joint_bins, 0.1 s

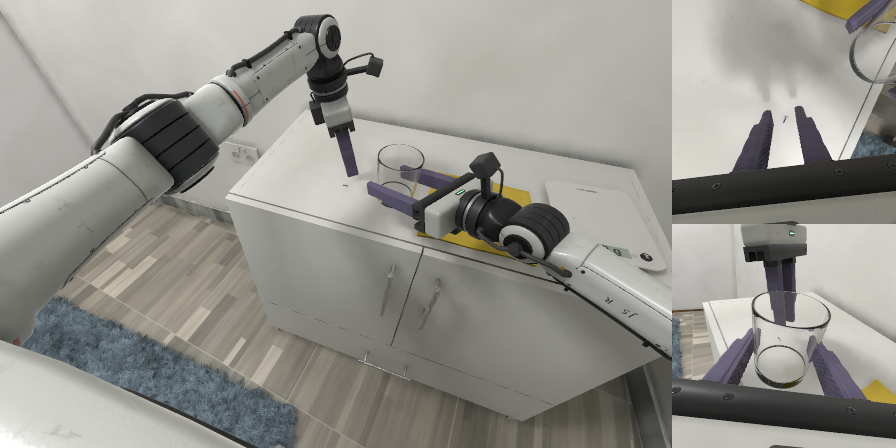R joints 59 26 -74 89 -122 18 5, 606 92 839, 52 80 -29, 84 -54 0, 74. L joints 79 15 -54 34 66 -89 -47, 676 195 802, 12 -21 -97, -87 -49 0, 32. Torso joints 238. Camera 145 28 1206, 64 24 -73, 35 -94 0

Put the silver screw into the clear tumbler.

128 128 128 128 128 128 128 128 125 128 128 127 127 131 127 63 128
